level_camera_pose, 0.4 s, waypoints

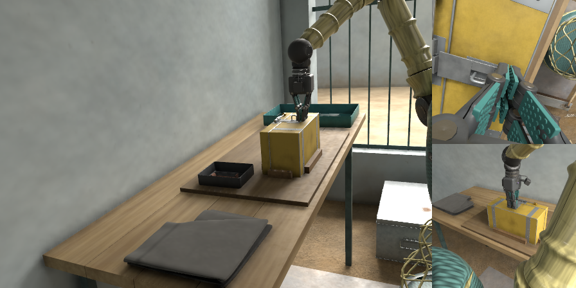R 285 332 1377, 0 100 -1, 89 0 -45, 1. Base. Camera 529, -3 28 96, 100 10 0
R571583594500600499589500455001 B500500500

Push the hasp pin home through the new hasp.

R571583594500600499589500455016
